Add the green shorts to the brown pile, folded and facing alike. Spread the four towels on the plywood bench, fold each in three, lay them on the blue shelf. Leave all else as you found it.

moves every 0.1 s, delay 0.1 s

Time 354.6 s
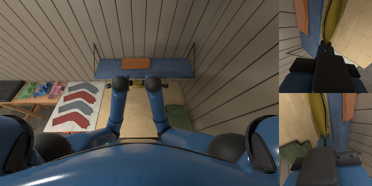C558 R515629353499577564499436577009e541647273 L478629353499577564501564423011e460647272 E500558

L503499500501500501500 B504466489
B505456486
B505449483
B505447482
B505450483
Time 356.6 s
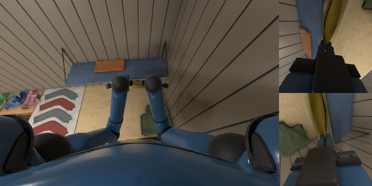C558 R515629353499577564499436577009e540647273 L478629353499577564501564423011e459648272 E500558

R507496506501500500500 L507496505501499500500
R514491514502499500500 L514491511502499500500
R521486522503497501500 L521486519503498501500
R525483528504497501500 L526483524504497501500
R527483531504497500500 L527482526504497500500
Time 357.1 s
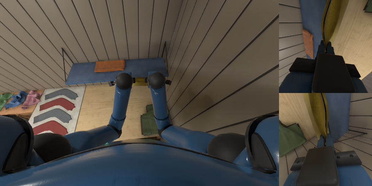C558 R522624361497575566497434575009e542645280 L485624359496575566503566425011e466644280 E500558

R527483532504497500500 L527483528505497500500
R525484532504497500500 L525484529505497500500
R523486533504498500500 L523486531504498500500
R520490536504499500500 L521490534504499500500
R518494539504499500500 L518494538504499500500
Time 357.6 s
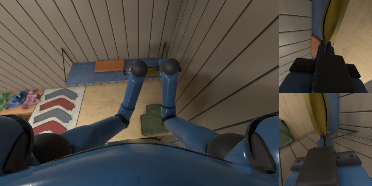C558 R536616381493571571493429570009e547639293 L500616378492570571506571430011e476634291 E500558

R515497541504499500500 L514497541504499499500
R512499542504500500500 L511499543504500499500
R508500543505500500500 L508500543505501500500
R505500544505500501500 L505500543505501500500
R501500544506500501500 L501501544505500500500
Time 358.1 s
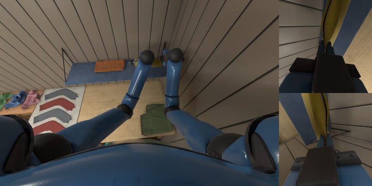C558 R542615403492567574493425566009e551632303 L505615399492566574507575434011e479625302 E500558

R498500543506500500500 L498501544506500500500
R496501543506500500500 L495501544507500500500
R494501542506500501500 L495501543507500500500
R495501534506500501500 L495501535505500501500
R496500524 L496500524504501501500
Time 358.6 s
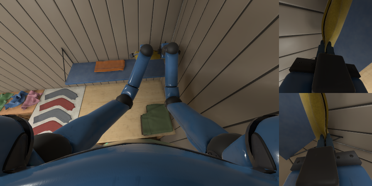C558 R541616426491560580494420559009e550623312 L505616423491559580506581441011e478615311 E500558

R497499512503500500500 L497500511
L498499502
hold
hold
hold
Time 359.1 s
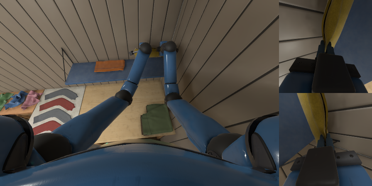C558 R540616431491557582494418557009e550622314 L504616427492557582505582443011e478614313 E500558

hold
L500500501501499500500
hold
hold
hold
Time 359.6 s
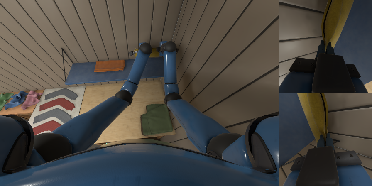C558 R540616431491557582494418557009e550622314 L504616427491557582506582443011e478614312 E500558

R500499499
hold
R499501504 L499501504
R498502509 L498502509
R497503516 L497503516501500499500
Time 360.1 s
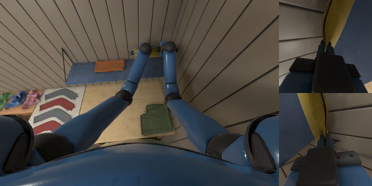C558 R540617433491557582494418557009e550621315 L503617429491557582506582443011e478613314 E500558

R497506521501500500500 L496505521
R496508522 L496508522501500500500
R496510520 L496510521
R498515512500500499500 L498515512500500500500
R500520501499500499500 L500520501498500500500
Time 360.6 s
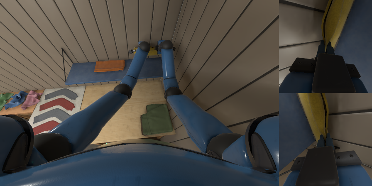C558 R538621443491557582494418557009e549614320 L501622439491557582507582443011e477605319 E500558

R501521490497500500500 L501521491497500499500
R502519483495500500500 L501519484496500499500
R502517480494500499500 L502517480494500500500
R502517480493500499500 L502516479493500500500
R502517480493500499500 L502517479493500499500
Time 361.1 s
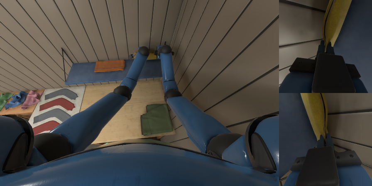C558 R539633436492565575493424565009e549620316 L502633432492565576507576436011e476611316 E500558

R502517480493500499500 L502518480493500499500
R502518480493500499500 L502518480493500499500
R502518481493500499500 L501518481493499499500
R502516485495500500500 L501515485495499500500
R501511490497500500500 L501512490497500500500
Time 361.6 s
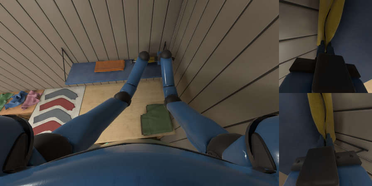C558 R540642426493573568492431572009e550626310 L503642423492572568509569428011e476617311 E500558

R501507495498500500500 L501507495498500500500
L500503498498500500500
hold
R500499500499500500500
L500499500
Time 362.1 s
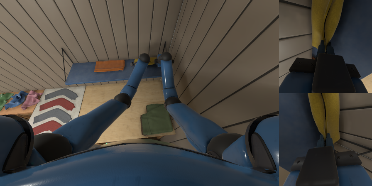C558 R540645424493574567492433574009e550626309 L503645421492574567509567426011e476618310 E500558

R500499499
R500500498 L500499498
R500500496 L500499496
R500499494 L500500494
R500499492 L501500492499501500500
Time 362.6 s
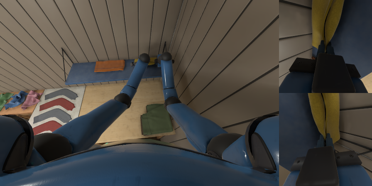C558 R540645423493574567492433574009e550627308 L504645419492574567509567426011e476619309 E500558

R501500491499500499500 L501499492
R501500492 L501498492
R501499494499500500500 L500499493
R500500495 L500500495
R500500497 L500500497
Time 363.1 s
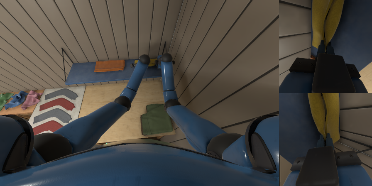C558 R541645420493575566492433574009e550629306 L504645416493574566508567426011e475622307 E500558

hold
hold
hold
R500499499500500500510 L500499500
R500498499500500500511 L500499500500500500510
L500498500
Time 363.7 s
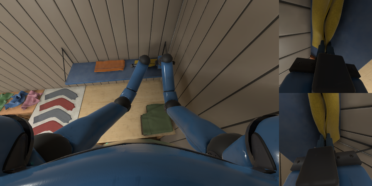C558 R540645419493574566492433574009e550630306 L504644416493574567508567426011e475622307 E500558

R501498500500500500521 L500498499500501500520
hold
R500498500
L500499500
hold
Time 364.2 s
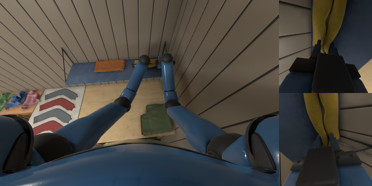C558 R541644419493574566492433574030e550629306 L504644415493574567507567426031e475622307 E500558

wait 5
L500499500
hold
hold
hold
R501500494497500500500 L501500494496499499500
R502501487494500500500 L501500486493499499500
R502500479492500500500 L502500478491500499500
R502500472491500499500 L503501472491500499500
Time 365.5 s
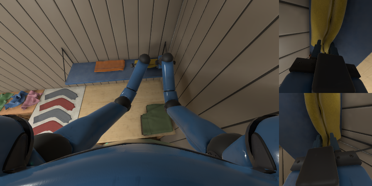C558 R541644415493578562492438578030e550630305 L504644411494579561509562422031e476622306 E500558

R502498470 L502498470
R502496471498500500500 L500496470
R501491473500500500500 L496491473
R500486476501500500500 L493487476501500501500
R498486478501500500500 L490487477
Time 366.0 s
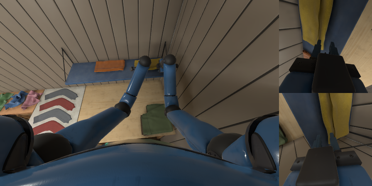C558 R542641400494582557492442581030e551636298 L504641396494582557509557418031e474630299 E500558

R496487479501500500500 L487488477501500500500
R495490479501500500500 L486490478
R495492478 L485492477
R494494477 L484493476
R493494477 L484494476
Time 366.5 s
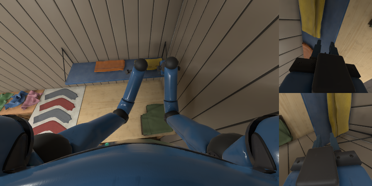C558 R540635387494581559492441580030e550640292 L496635382495581558509558419031e470636291 E500558

R493495476 L484495476500499501500
R493496477500500500500 L484496476
R493496477 L485497476500500500500
R493496478 L485497477
R495497482 L487497481
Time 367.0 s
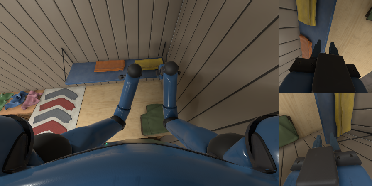C558 R536633375494581559492441580030e548643285 L489633370494581558509559420031e466642284 E500558

R496498487 L491498487
R498499493 L496499493
hold
hold
hold
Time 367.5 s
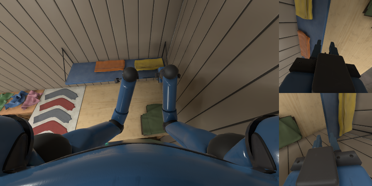C558 R535632370494581559492441580030e548644283 L485632365494581558509559419031e465643282 E500558

hold
hold
R501503494499503501500 L494503495499498499500
R503507488498506503504 L487507490499496497504
R505511480497509505500 L479511484498495495500
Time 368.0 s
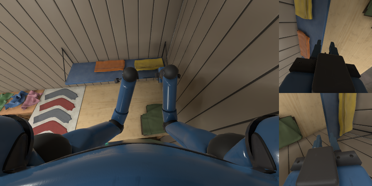C558 R535634369494581558495442581030e548645281 L484633364494582557511558419031e463644280 E500558

R507514475496512506508 L474514480497493494507
R507516473496514506500 L472516478496492493500
R507516473496514506500 L472516477496492493503
R507517473495513506500 L473517477496492494500
R508518474495513506504 L474519478496492494500
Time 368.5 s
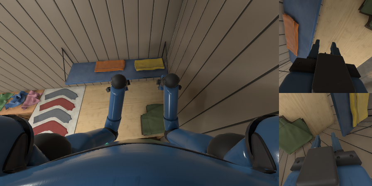C558 R539642355498585553521449583038e551650268 L469642352497586552529550419040e454649268 E500558

R509520474495513506500 L474520479496491494500
R509522474495513506500 L475521478495491494504
R509524474494513506500 L477524477495490494500
R510526475494513506500 L478526477495489494500
R510528476494513505500 L479528477494489495500
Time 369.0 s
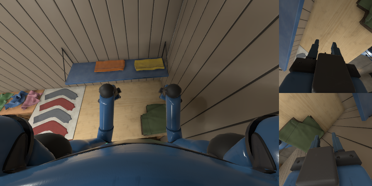C558 R545656339500590543550462578042e554652252 L455656339499590543551537422044e447652251 E500558

R511529477494512505500 L481529477494489495500
R511530478494511505500 L482530478494489495500
R510530478494511505500 L483530479494489496500
R508525482495509504500 L487525483495490497500
R506517488496507502500 L491517487496493498500
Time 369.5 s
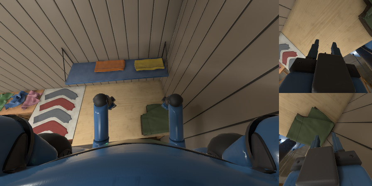C558 R550670328500594534567475570042e555652237 L446670328500594533568525431044e447652237 E500558

R503509494 L495509493498497499500
hold
hold
R500499500500500501500
hold
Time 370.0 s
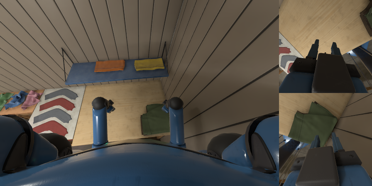C558 R551674326500595531570477567042e555652235 L444674325500595531571522433044e447652235 E500558

hold
hold
B498502506
B496507517
B493512529
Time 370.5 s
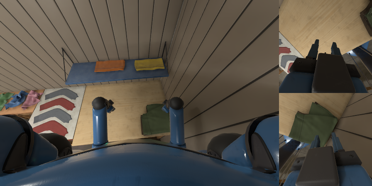C558 R551674326499595531571478567042e554652235 L443674325499595531571522433044e446652234 E500558

R497499499500500499500 B490517540
B487521551
B484524559
B482527566
B481529571
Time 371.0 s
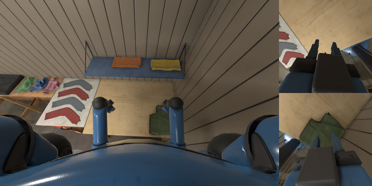C558 R551674326500595531570478567042e553652235 L444674325499595531571522433044e445652232 E500558

B481529574
B480529575
B480529574
B481529571
B483527566
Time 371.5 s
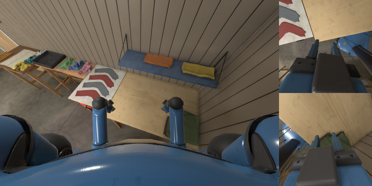C558 R551674326500595531570478567042e553652236 L444674325500595531571522433044e445652232 E500558

B485524559
B487520551
B490516541
B493511529
B496507517
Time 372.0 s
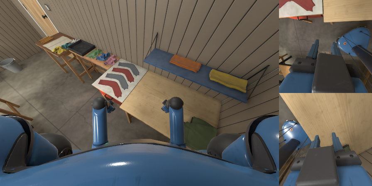C558 R552673326500595531570477567042e556652236 L444674326500595531571522433044e448652235 E500558

B498503507
B501501506
B504502513
B506504523
B508506531
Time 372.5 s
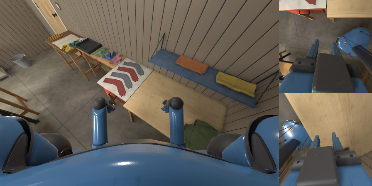C558 R551674326500595531571478567042e554652237 L443673326499595531571522433044e446652235 E500558

B509507539
B511508546
B513510553
B514511560
B515512566
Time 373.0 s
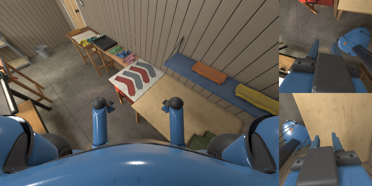C558 R551674326500595531570478567042e554652238 L444674326499595531571522433044e446652235 E500558

B517512570
B518513574
B518514577
B518515580
B518515580
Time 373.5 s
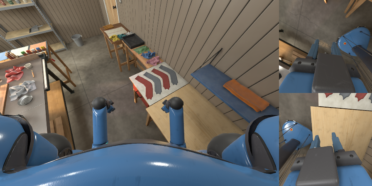C558 R551674326500595531570478567042e555652235 L444674325499595531571522433044e447652234 E500558

B519515581
B519515579
B518514578
B517514575
B517513572
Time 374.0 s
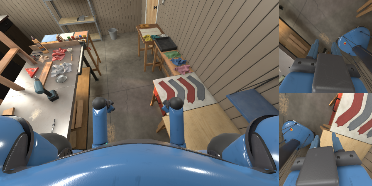C558 R551674326500595531570478567042e554652238 L444674325500595531571522433044e446652234 E500558

B516512567
B514511562
B513510555
B512508548
B510507542
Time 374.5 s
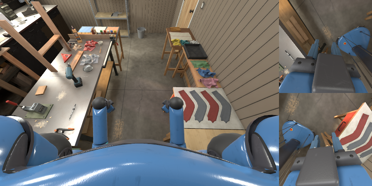C558 R551674326500595531570478567042e555652237 L444674325500595531571522433044e447652234 E500558

B508506534
B506504525
B504503516
B502502508
hold
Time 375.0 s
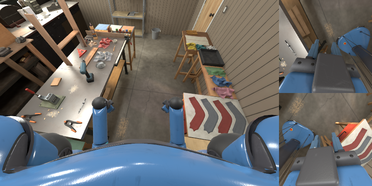C558 R551674326500595531570478567042e555652235 L444674325500595531571522433044e447652234 E500558

hold
hold
hold
hold
hold
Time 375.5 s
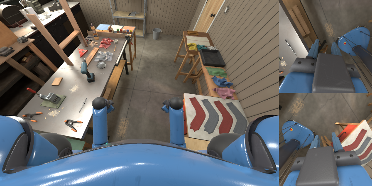C558 R551674326500595531570478567042e555652235 L444674325499595531571522433044e447652235 E500558

B501500500
B505499499
B510499497
B515499495
B519498494
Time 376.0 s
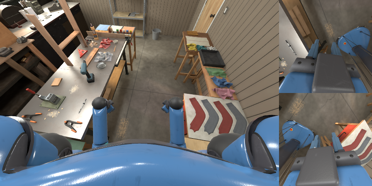C558 R551673327500595532570477567042e555652237 L444673326499595531571522433044e447652237 E500558

B523497494
B526497493
B529496491
B532496490
B535496489
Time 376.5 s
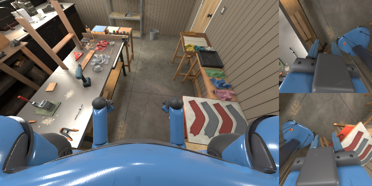C558 R551674326500595531570478567042e555652237 L444674326500595531571522433044e447652237 E500558

B538495489
B540495489
B541495488
B540495487
B541495488
